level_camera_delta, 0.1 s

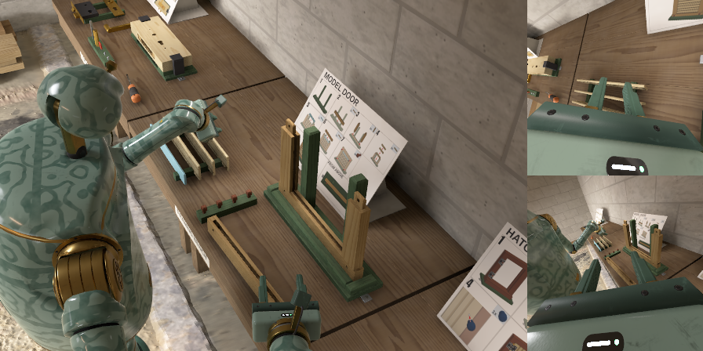R 33 903 755, -5 16 99, 100 1 5, 54. L -142 1139 1558, 29 64 71, 36 61 -71, 30. Base. Camera 1323, 0 65 76, 100 0 0

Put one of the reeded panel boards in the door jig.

R500500500 L495512518482524518500 B500500500
